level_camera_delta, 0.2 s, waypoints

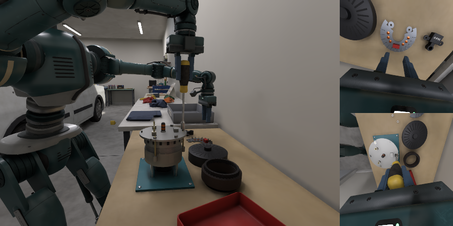R 47 -13 557, 0 100 0, 96 0 26, 29. L 188 193 836, 0 100 0, -23 0 97, 38. Base. Camera 327, 0 19 98, 100 0 0

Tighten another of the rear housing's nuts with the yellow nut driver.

R499501499501445499471 L500500500
